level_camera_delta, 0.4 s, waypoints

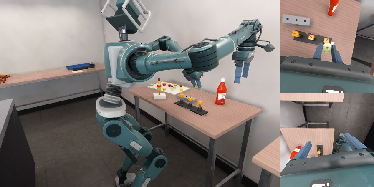R 445 211 723, 0 100 0, -69 0 -72, 110. L 336 321 978, 42 87 26, 52 0 -85, 29. Base. Camera 518, -2 34 94, 100 6 0

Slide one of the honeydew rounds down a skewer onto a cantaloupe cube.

R500500500 L505500503500500500499 B500500500
